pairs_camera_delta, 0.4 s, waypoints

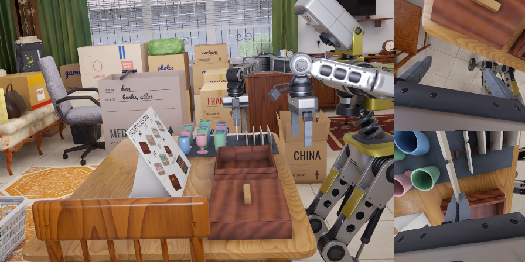R 174 -35 1895, 7 97 23, 99 -5 -10, 3. L 299 17 1247, 6 97 24, -6 -24 97, 110. Base. Camera 1354, -6 -97 -25

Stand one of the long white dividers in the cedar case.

R: position x=-19 y=+37 z=-139 rotation rx=-1.2 ry=+0.0 rz=+0.4 grip=-3 | L: position x=+0 y=+0 z=+0 | base forward=+0 left=+0 turn_left=+0.0
